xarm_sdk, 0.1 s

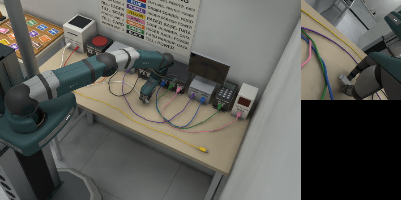R 314 499 865, -10 3 -99, -31 -95 0, 4, tips 15 33 124, 16 60 125, 6 44 72. Base. Camera 757 -471 2039, -27 62 -74, 89 46 6
arm.set_servo_cartesian([314.2, 499.3, 865.3, 180.0, 6.0, -18.1])
arm.set_gripper_position(34)
arm.move_thumb(14.9, 32.8, 124.2)
arm.move_index(15.8, 59.8, 125.4)
arm.move_middle(6.5, 43.5, 71.6)
base.move(0.0, 0.0, 0.0)

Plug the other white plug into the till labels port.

arm.set_servo_cartesian([314.8, 499.6, 871.2, 180.1, 6.0, -18.1])
arm.set_gripper_position(0)
arm.move_thumb(16.2, 46.0, 120.3)
arm.move_index(17.8, 47.4, 121.0)
arm.move_middle(6.5, 43.5, 69.3)
